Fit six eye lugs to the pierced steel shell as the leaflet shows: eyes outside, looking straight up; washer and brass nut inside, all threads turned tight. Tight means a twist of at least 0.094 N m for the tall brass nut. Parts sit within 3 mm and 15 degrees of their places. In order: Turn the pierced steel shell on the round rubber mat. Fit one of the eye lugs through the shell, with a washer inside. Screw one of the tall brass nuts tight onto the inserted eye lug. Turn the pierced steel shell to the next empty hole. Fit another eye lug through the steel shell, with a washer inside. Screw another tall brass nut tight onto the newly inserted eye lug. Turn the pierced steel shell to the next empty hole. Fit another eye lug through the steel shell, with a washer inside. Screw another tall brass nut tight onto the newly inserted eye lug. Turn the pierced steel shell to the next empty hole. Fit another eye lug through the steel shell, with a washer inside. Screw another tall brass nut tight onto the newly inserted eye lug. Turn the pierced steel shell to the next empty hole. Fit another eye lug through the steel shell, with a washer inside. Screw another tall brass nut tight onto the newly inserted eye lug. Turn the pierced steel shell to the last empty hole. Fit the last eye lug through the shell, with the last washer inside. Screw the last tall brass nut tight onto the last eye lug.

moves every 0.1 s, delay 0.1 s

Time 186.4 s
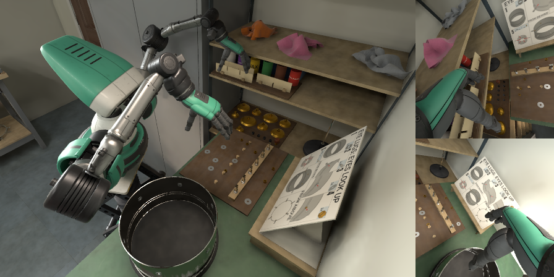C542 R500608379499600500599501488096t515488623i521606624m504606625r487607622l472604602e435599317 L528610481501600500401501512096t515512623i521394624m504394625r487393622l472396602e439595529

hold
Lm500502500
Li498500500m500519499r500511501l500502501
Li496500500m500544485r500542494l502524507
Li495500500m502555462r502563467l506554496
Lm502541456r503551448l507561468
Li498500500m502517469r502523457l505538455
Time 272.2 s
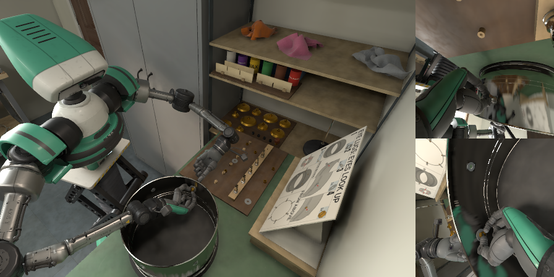C542 R485680377546500589552581473002t517534606i518557609m506545563r490543556l478542550e384637294 L494679387454500411547415476000t516461624i519447625m507455562r490457556l478458551e470653486

R499499500t500499500i500501500
Rt500498500
Rt500497501i500502500 Lt504488496i500513495
Rt500497500i500502500
Rt500495501i499507499m500500502r500499501l500499501 L500499500
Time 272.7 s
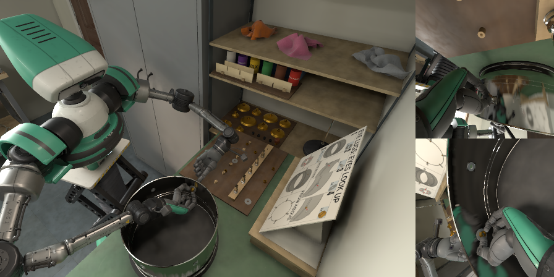C542 R485680377546500589552581473005t517531607i518559609m506545563r490543556l478542550e384637294 L493679387454500411547415476000t516461624i517446625m507455562r490457556l478458551e470654486

Rt500497500i499507499m500499506r500499502l501497503
Rt500499500i499505499r500498506l500499504
Ri500501499m500500506r500499504l500499503
Ri500499500m500500506r500497504l501499505
Rr500499505l501499504
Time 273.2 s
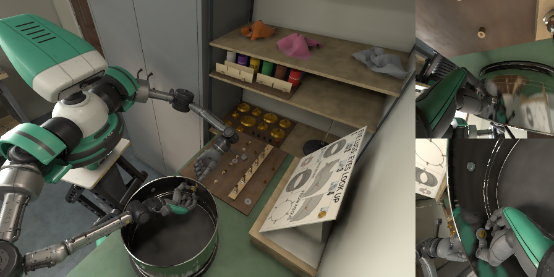C542 R485680377546500589552581473011t517528607i517566608m506544570r490541561l478540555e384637294 L493679387454500411547415476000t517461624i516447625m507455562r490457556l478458551e470653486

Rl501500504
Rr500501503l500500502
R500500501m500500501 Lt501487495i502512495
hold
hold
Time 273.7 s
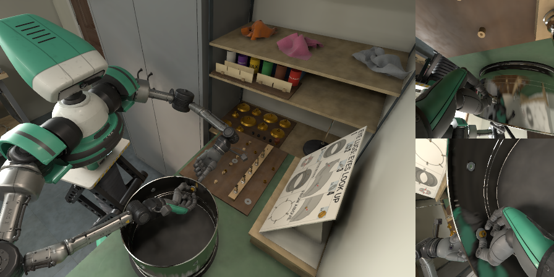C542 R485680377546500589552581473011t517529607i517565608m506544574r490540566l479539559e384637294 L493679387454500411547415476000t517461624i516447625m507455562r490457556l478458551e470653486

hold
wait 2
R500500501504500508500e509484500
R500500500509500517500e512478500
R501499499510500521500e507489500
R500499500510500519500
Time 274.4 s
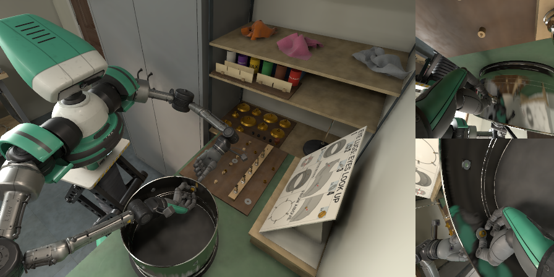C542 R485680377546500589543588478011t517529607i517565608m506544574r490540566l478539559e386632294 L493679387454500411547415476000t517461624i516446625m507455562r490457556l478458551e470653486

R499499501506499511500
hold
hold
Rt500501500i500499500 L500500500500500499500
Rt500505500i501495500 L500500500499500498500
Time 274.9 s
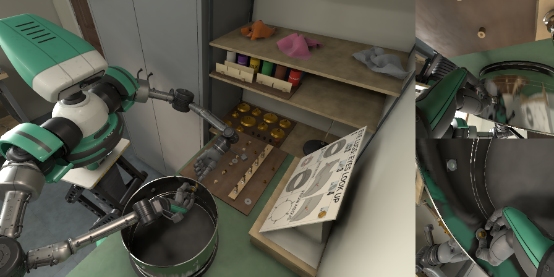C542 R485680377545500589527595486011t517529607i517565608m506544574r490540566l478539559e387633295 L493679387454500411547415476000t517461624i516446625m507455562r490457556l478458551e470653486

R500499500501500501500
Ri501495500 L500499500499500498500t500488496
R500500500501500501500i500495500 L500499500499500498500
R500500500500500502500t500501500i500495500 L500499500498500497500e500497505
R500500500501500503500t500497500i500497500 L499500500495500493500
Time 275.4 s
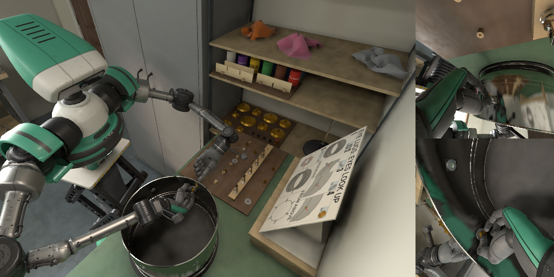C542 R485679377545500589526596487003t517533607i518559608m506544574r490540566l478539559e387633295 L493679387454500411544413477000t516461624i516447625m507455562r490457556l478458551e470653487

R500499501503500505500t501501498i501498498m500500499 L499500500492500486500
R499499501505501508500t501505497i501496497m500500497r500500497l501501498 L499500500488500478500
R499499501506500511500t501508496i501494496 L500499500485500472500
R499499500507500514500m500500497r500500497l501501497 L500499500482499466500
R500499500508500515500t500507497i501492496m500500497r500500497 L500500500480499462500
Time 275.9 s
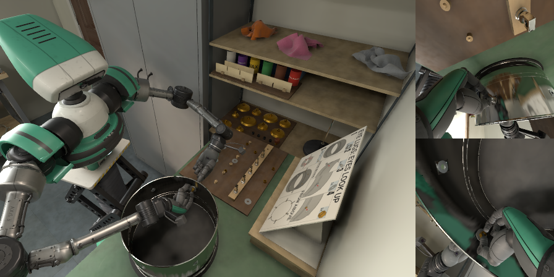C542 R485679377546500589514599493002t518533606i518558608m507544572r490540564l479540558e388634295 L493679387454500411516402492000t516461624i516447625m507455562r490457556l478458551e467654495

R500499501508500516500m500500497l500500498 L500499501478500461500e481506530
R500499501508500516500t500504499i501494498m500500497r500500497l500500498 L500499500478500461500
R500499501508500516500t500503499i501495498m500500497l500500498 L500499500478499460500
R500499501508500515500t500502499m500500497r500501497l500501498 L499499500478499460500
R499498501508500515500t500503498i501495497m500500497l500501498 L499499499478499460500
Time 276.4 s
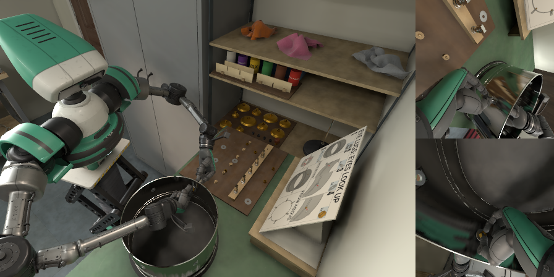C542 R485679377546500589486599507002t517534606i518558609m507544567r490540560l479540554e392635296 L494679387454500411449418527000t516461624i516446625m507455562r490457556l478458551e458658508

R500498500508500515500t500504498i501494496l500501498 L499499499478500461500
R500499501508500514500m500501498r499501498 L499499499479500464500
R500499501507500513500t501504498i502492495l500501499 L500499499481499468500
R500499500505500510500t501505498r500501499 L500499500485499475500
R500499500504499507500t500506497i502491495r500501499 L500500500489499482500
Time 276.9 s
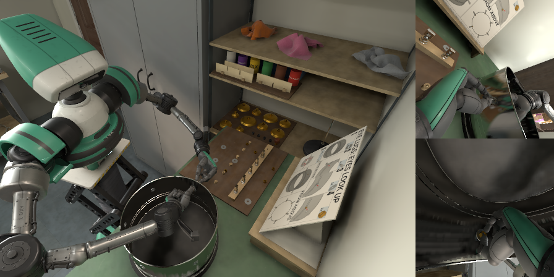C542 R485679378546500589461590520002t518534606i518558608m507545564r490542557l478541552e396636298 L494679387453501412413480546000t516461624i516446625m507455562r490457556l478458551e443676507

R500499500m500500499 L500500500494499490500
hold
Rt500506498 L500500500499500500500
hold
hold
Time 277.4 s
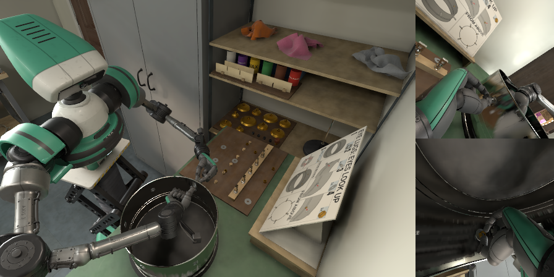C542 R485679378545500589455586523002t518534606i519558608m507545563r490543556l478542551e397637298 L494679387454500411411500546000t516461624i516446625m507455562r490457556l478458551e437684502

Rt500504498i501493496 L500499500500500501500
R500500500499500499500t500501500i500498499 L500499500502500504500
R500500499498500497500t500499500i500501500 L500499500504500508500
R500500499496500493500t500498500 L499500499508500514500
R500500499494500488500t500497501i500502500 L499500499513501523500
